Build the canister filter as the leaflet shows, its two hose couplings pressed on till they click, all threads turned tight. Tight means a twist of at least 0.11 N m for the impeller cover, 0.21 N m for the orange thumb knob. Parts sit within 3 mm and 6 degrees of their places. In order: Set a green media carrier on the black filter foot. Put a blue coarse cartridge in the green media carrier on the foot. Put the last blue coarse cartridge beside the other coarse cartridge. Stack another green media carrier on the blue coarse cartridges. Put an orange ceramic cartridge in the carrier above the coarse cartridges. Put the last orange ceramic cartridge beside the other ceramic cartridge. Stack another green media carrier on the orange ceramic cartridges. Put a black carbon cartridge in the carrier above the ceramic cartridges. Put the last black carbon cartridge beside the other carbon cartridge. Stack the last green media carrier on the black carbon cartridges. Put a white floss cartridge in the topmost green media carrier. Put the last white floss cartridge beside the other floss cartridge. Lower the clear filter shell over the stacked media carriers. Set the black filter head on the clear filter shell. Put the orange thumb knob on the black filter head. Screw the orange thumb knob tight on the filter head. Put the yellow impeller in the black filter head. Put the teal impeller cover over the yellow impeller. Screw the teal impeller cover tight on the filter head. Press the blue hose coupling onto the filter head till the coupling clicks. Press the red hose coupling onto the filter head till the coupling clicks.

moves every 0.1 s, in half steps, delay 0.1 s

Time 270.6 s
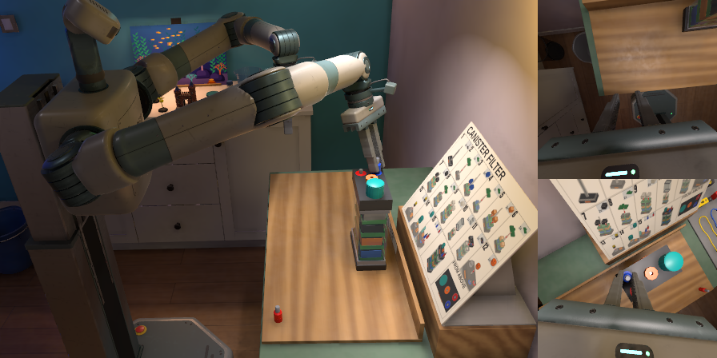C531 R562666531524595480435500424018e495590476 L507668600500600500500500400037e466609673

hold
hold
hold
hold
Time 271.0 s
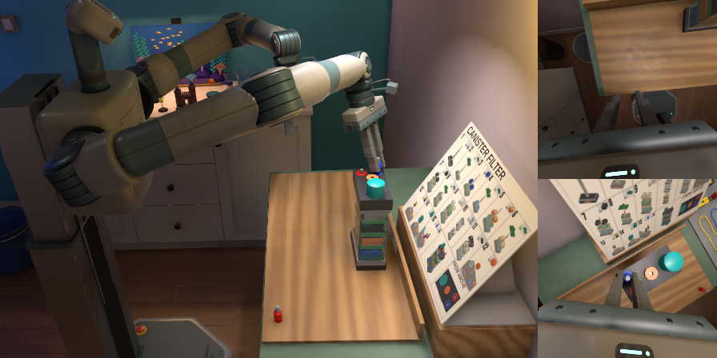C531 R562666531524595480435500424018e495590476 L507668600500600500500500400037e466608674

hold
hold
R498494498500500500512
hold
hold
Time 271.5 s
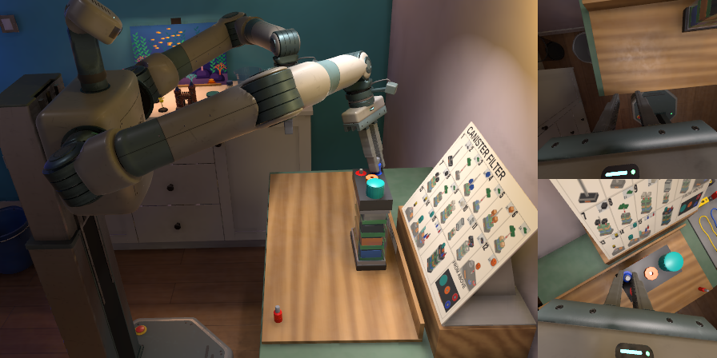C531 R562666531524595480435500424027e495590476 L507668600500600500500500400037e466608674

R498498498
R496490500
R492478502
R488460507
